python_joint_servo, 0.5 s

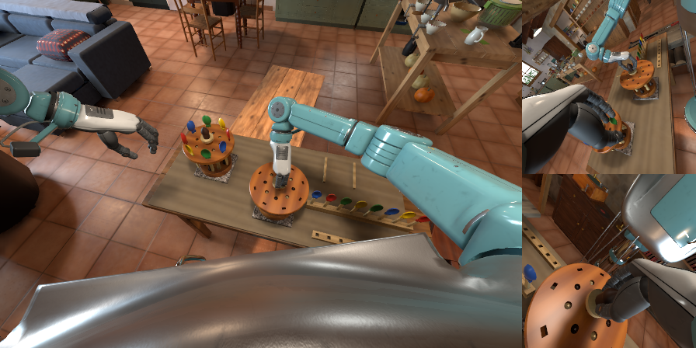R joints 59 17 -72 66 91 -103 -120, 386 -115 250, 0 0 -100, -98 22 0, 23, tips 15 27 124, 21 65 126, 4 65 125. L joints 44 60 -34 112 91 -76 -28, 407 249 425, 0 0 -100, -39 92 0, 28, tips 15 -25 125, 22 -68 126, 4 -68 125. Torso joints 520. Base. Camera 86 -9 782, 52 -7 -85, -13 -99 0
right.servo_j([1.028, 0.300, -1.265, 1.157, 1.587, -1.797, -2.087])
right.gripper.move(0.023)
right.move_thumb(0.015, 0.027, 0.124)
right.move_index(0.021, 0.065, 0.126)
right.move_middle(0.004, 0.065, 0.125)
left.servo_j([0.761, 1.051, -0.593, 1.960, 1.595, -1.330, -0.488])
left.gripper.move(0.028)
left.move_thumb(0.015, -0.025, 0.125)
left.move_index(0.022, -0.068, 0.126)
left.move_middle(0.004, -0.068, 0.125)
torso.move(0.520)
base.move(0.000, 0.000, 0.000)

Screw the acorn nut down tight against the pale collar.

right.servo_j([0.914, 0.449, -1.128, 1.336, 1.607, -1.575, -1.653])
right.gripper.move(0.006)
right.move_thumb(0.016, 0.038, 0.122)
right.move_index(0.021, 0.059, 0.123)
right.move_middle(0.004, 0.061, 0.123)
left.servo_j([0.761, 1.052, -0.592, 1.959, 1.595, -1.329, -0.489])
left.move_thumb(0.015, -0.024, 0.125)
left.move_index(0.021, -0.068, 0.126)
